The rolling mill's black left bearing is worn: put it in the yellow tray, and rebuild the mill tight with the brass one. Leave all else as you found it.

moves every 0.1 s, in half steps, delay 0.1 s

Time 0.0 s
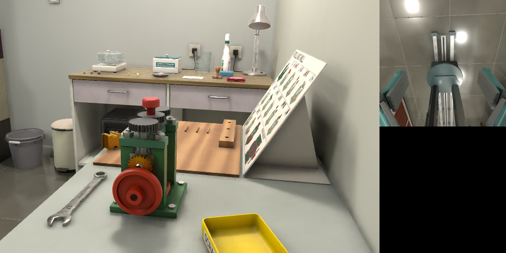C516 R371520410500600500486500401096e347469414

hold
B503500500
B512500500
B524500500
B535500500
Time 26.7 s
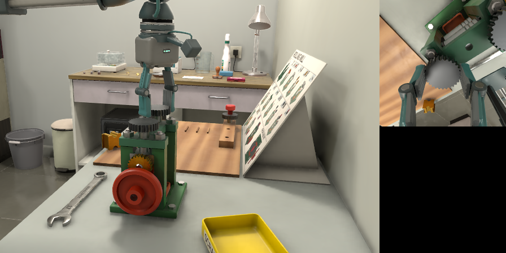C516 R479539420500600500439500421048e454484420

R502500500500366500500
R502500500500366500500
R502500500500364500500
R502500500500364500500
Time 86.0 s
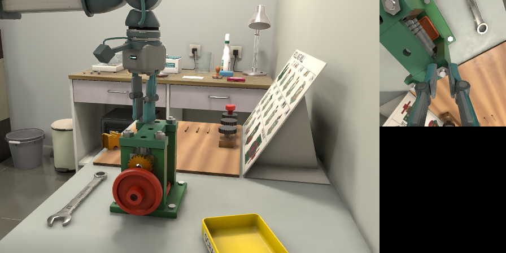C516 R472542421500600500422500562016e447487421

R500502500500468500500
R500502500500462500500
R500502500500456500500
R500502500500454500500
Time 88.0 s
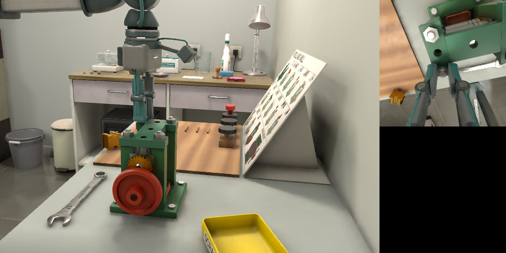C516 R472542421500600500475500403016e447487421

R502500500500362500500
R500500500500362500500
R500500500500360500500
R500500500500360500500
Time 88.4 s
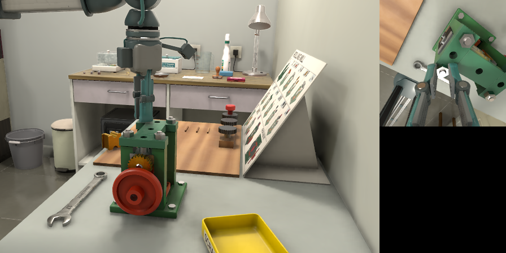C516 R472542421500600500555500416016e447487421

R500500500500360500500
R500500500500362500500
R500500500500362500500
R500500500500360500500
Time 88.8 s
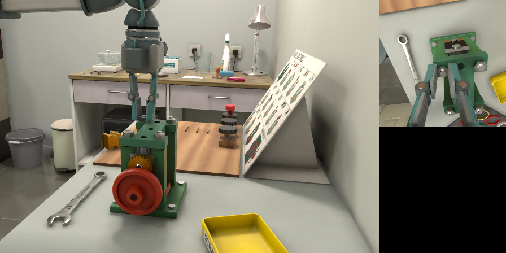C516 R472542421500600500599500484016e447487421

R500500500500360502500
R500500500500360502500
R500500500500364502500
R500500500500378500500
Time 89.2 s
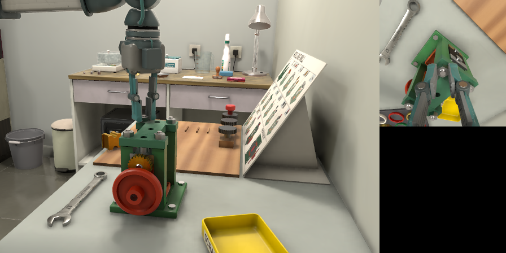C516 R472542421500600500578500563016e447487421

R500500500500398500510
R500500500500434500509
R500500500500466500500
hold
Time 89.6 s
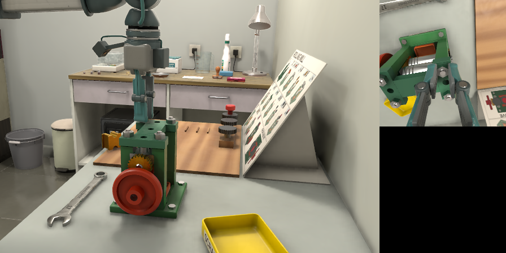C516 R472542421500600500526500597016e447487421

hold
hold
hold
hold
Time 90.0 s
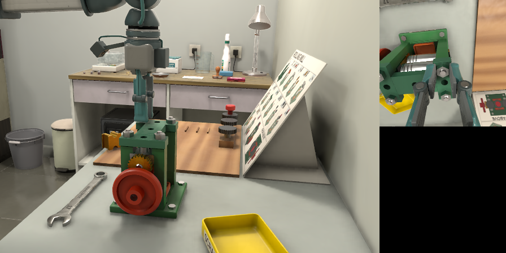C516 R472542421500600500521500598024e447487421

R500500500500508500500
R500500500500542500500
R500500500500582500500
R500500500500616500500
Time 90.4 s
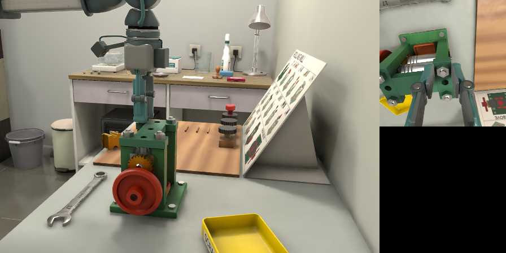C516 R472542421500600500528500596025e447487421

R500500500500632500500
R500500500500638500500
R500500500500638500500
R500500500500638500500
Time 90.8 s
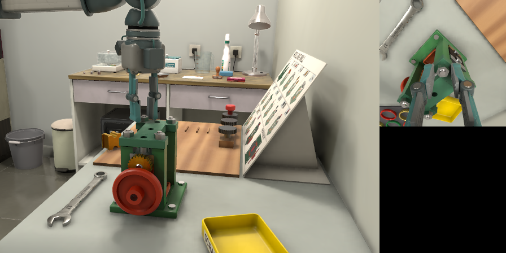C516 R472542421500600500585500553025e447487421

R500500500500640500500
R500500500500640500500
R500500500500640500500
R500500500500638500500
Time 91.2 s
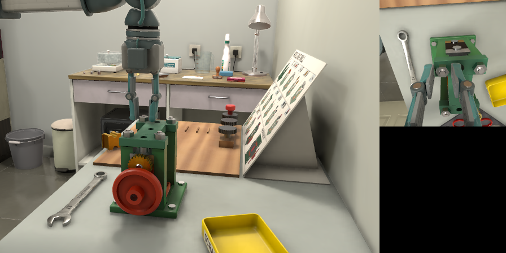C516 R472542421500600500596500473025e447487421

R500502500500640500500
R500502500500640500500
R500500500500640500500
R500500500500638500500
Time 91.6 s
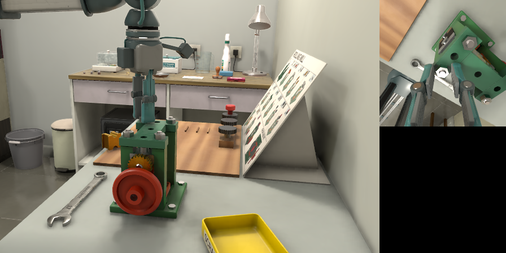C516 R472542421500600500545500411025e447487421

R500500500500638500500
R500500500500640500500
R500500500500640500500
R500500500500640500500
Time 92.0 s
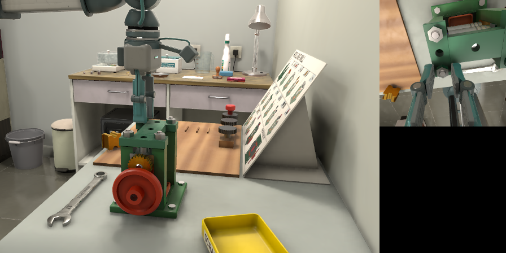C516 R472542421500600500464500407025e447487421

R500500500500640500500
R500500500500640500500
R500500500500640500500
R500500500500638500500
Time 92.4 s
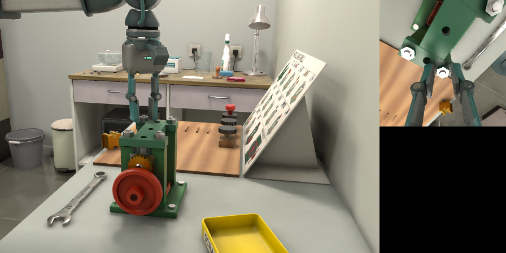C516 R472542421500600500407500464025e447487421

R500500500500636500500
R500500500500624500500
R500500500500604500500
R500500500500566500500
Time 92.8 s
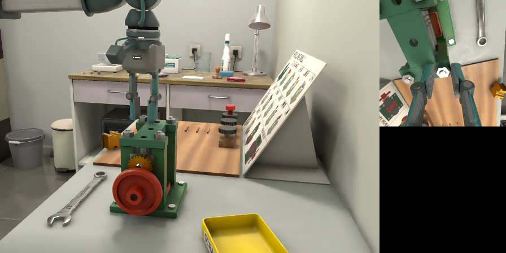C516 R472542421500600500410500543025e447487421

R500500500500532500500
hold
R500500500500502500475
hold
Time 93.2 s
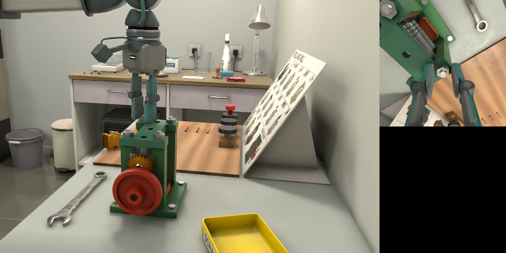C516 R472542421500600500426500567025e447487421

hold
hold
hold
hold
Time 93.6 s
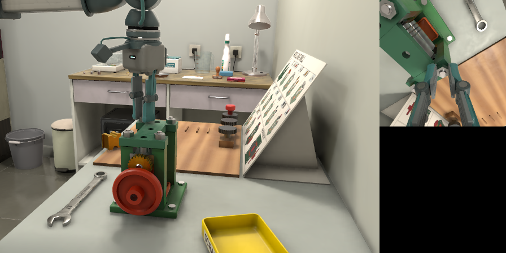C516 R472542421500600500426500567016e447487421

hold
hold
R500500500500458498500
R500500500500416498500
R500500500500380500500
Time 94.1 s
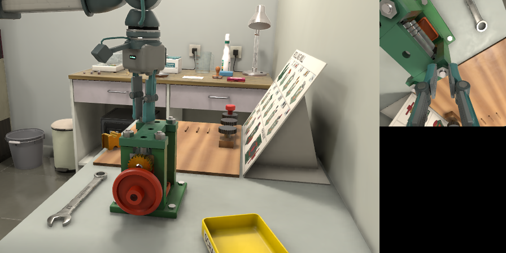C516 R472542421500600500422500563016e447487421

R500500500500368500500
R500500500500362500500
R500500500500362500500
R500500500500362500500
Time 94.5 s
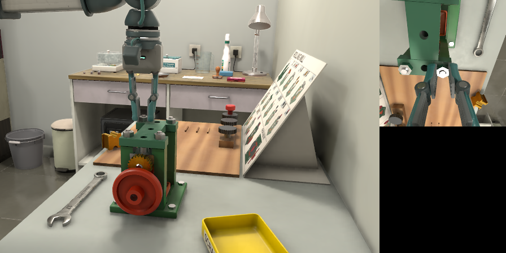C516 R472542421500600500400500494016e447487421

R500500500500360500500
R500500500500360500500
R500500500500360500500
R500500500500360500500
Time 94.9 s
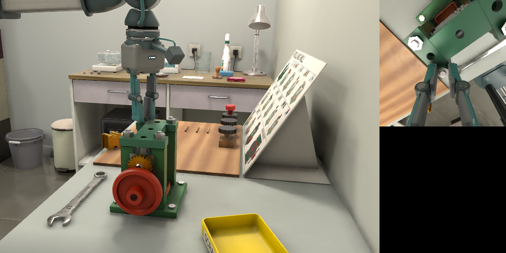C516 R472542421500600500438500422016e447487421

R500500500500360500500
R500500500500360500500
R500500500500362500500
R500500500500362500500
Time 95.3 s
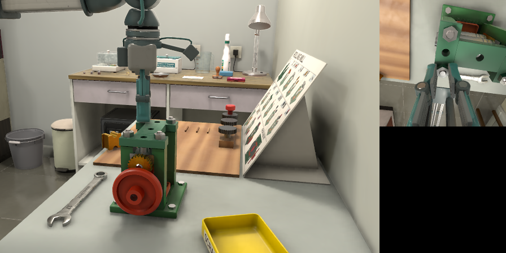C516 R472542421500600500516500401016e447487421

R500500500500360500500
R500500500500360500500
R500500500500360500500
R500500500500360500500
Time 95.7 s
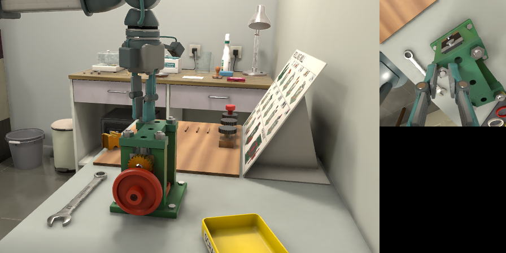C516 R472542421500600500584500446016e447487421

R500500500500360500500
R500500500500360500500
R500500500500360500500
R500500500500360500500
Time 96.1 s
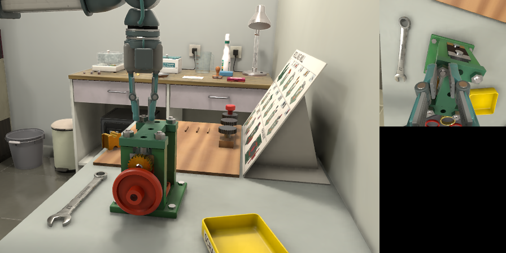C516 R472542421500600500597500526016e447487421

R500500500500364500500
R500500500500378500500
R500500500500398500510
R500500500500434500509
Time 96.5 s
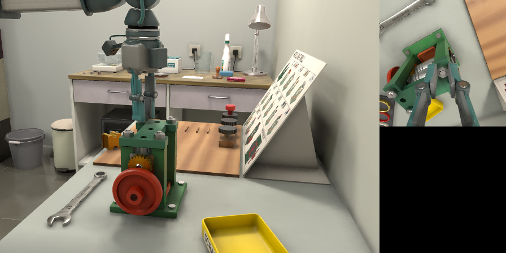C516 R472542421500600500548500587016e447487421

R500500500500466500500
hold
R500500500500504500500
R500500500500542500500
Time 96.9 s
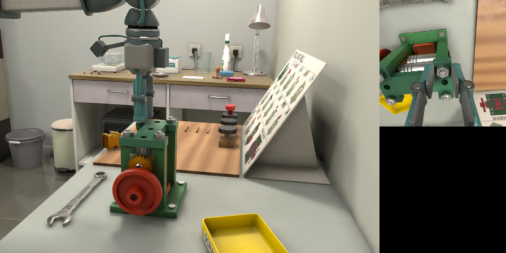C516 R472542421500600500521500598025e447487421

R500500500500584500500
R500500500500616500500
R500500500500632500500
R500500500500636500500
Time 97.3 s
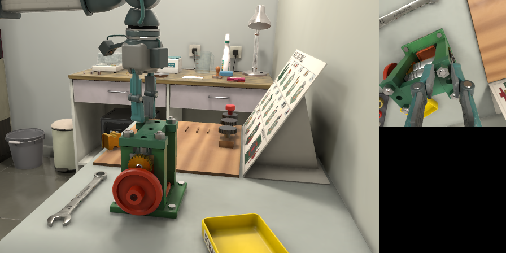C516 R472542421500600500557500582025e447487421

R500500500500638500500
R500500500500640500500
R500500500500640500500
R500500500500640500500
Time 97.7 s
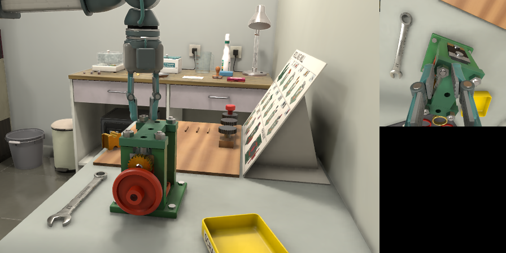C516 R472542421500600500599500515025e447487421

R500500500500640500500
R500500500500640500500
R500500500500640500500
R500500500500638500500
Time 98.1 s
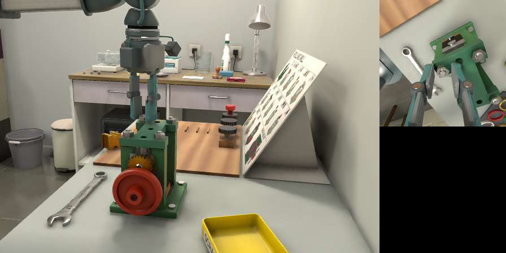C516 R472542421500600500577500436025e447487421

R500500500500638500500
R500500500500640500500
R500500500500640500500
R500500500500640500500
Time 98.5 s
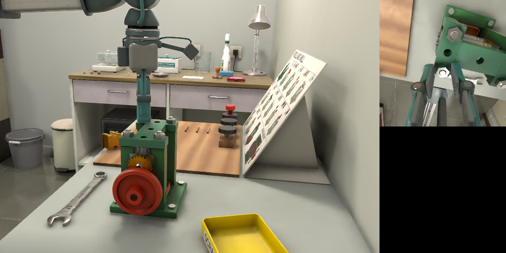C516 R472542421500600500505500400025e447487421

R500500500500640500500
R500500500500640500500
R500500500500640500500
R500500500500638500500
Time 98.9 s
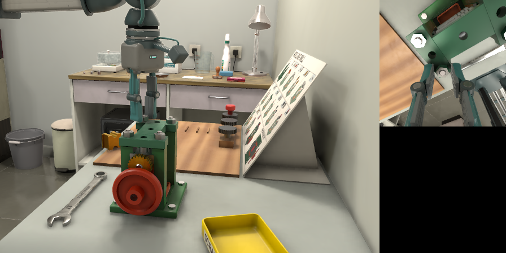C516 R472542421500600500429500430025e447487421

R500500500500638500500
R500500500500640500500
R500500500500638498500
R500500500500624498500
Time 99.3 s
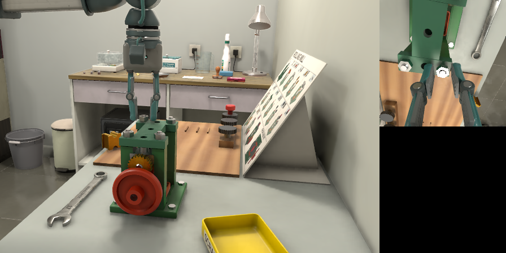C516 R472542421500600500400500505025e447487421

R500500500500602500500
R500500500500566500500
hold
hold
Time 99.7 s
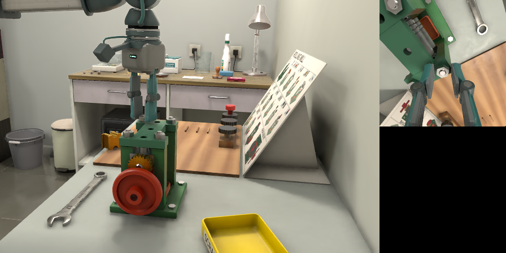C516 R472542421500600500423500564025e447487421

R500500500500502500475
hold
hold
hold
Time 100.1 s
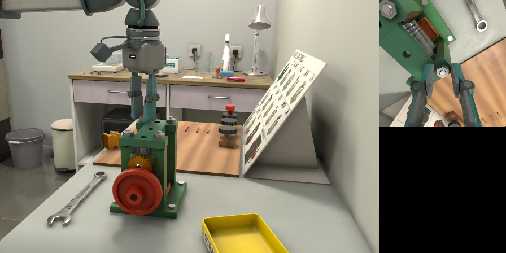C516 R472542421500600500426500567024e447487421

hold
hold
hold
hold
R500500500500458500500
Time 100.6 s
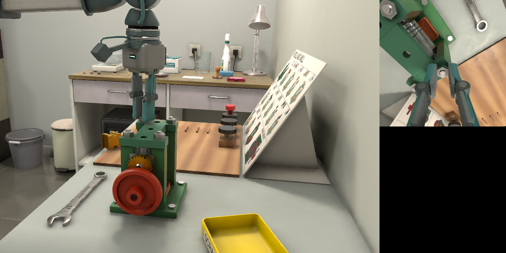C516 R472542421500600500426500567016e447487421

R500498500500416500500
R500498500500380500500
R500498500500368500500
R500498500500362500500
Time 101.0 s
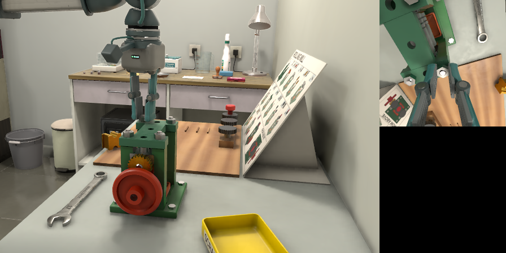C516 R472542421500600500406500534016e447487421

R500498500500362500500
R500498500500360500500
R500498500500360500500
R500498500500360500500
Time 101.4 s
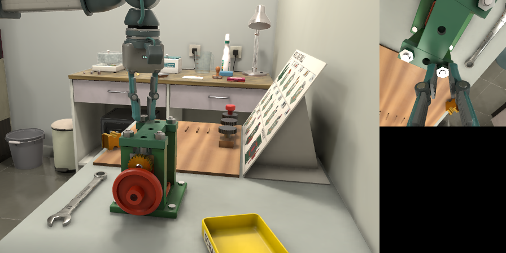C516 R472542421500600500411500454016e447487421

R500498500500362500500
R500498500500362500500
R500498500500360500500
R500498500500360500500
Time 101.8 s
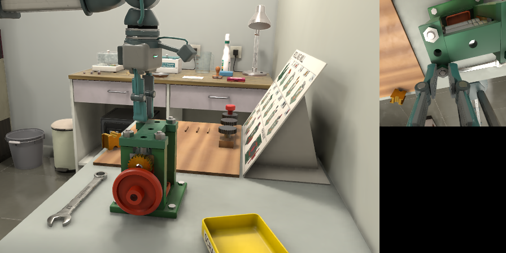C516 R472542421500600500474500403016e447487421

R500498500500360500500
R500498500500360500500
R500498500498360500500
R500498500498360500500
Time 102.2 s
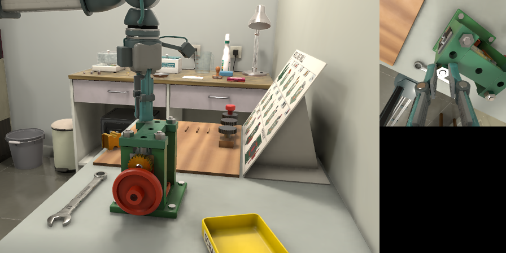C516 R472542421500600500555500416016e447487421

R500498500500360500500
R500498500500360500500
R500498500500362500500
R500498500500362500500
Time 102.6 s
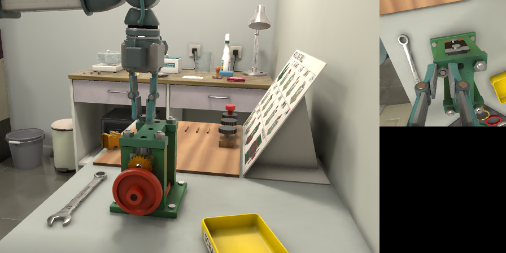C516 R472542421500600500599500484016e447487421

R500498500500360500500
R500498500500360500500
R500498500500362500500
R500498500500376500500
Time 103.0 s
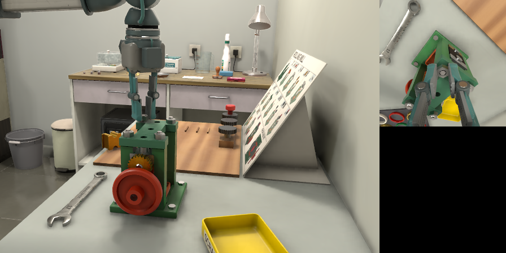C516 R472542421500600500578500563016e447487421

R500498500500398500510
R500498500500434500509
hold
R500500500
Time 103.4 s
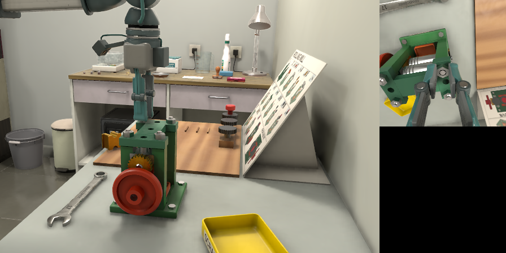C516 R472541421500600500525500597021e447486421

R500502500500504500500
R500502500500542500500
R500500500500582500500
R500500500500616500500
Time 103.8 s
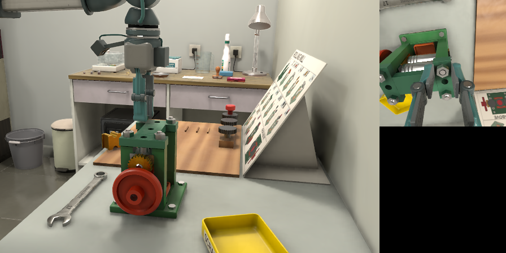C516 R472542421500600500527500596025e447486421

R500500500500632500500
R500500500500638500500
R500500500500638500500
R500500500500638500500
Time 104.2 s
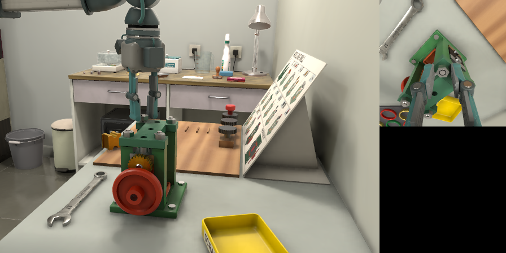C516 R472542421500600500585500553025e447486421

R500500500500640500500
R500500500500640500500
R500500500500640500500
R500500500500640500500
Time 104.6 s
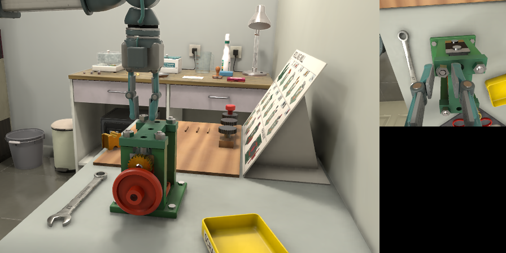C516 R472542421500600500596500473025e447486421

R500500500500640500500
R500500500500640500500
R500500500500638500500
R500500500500638500500
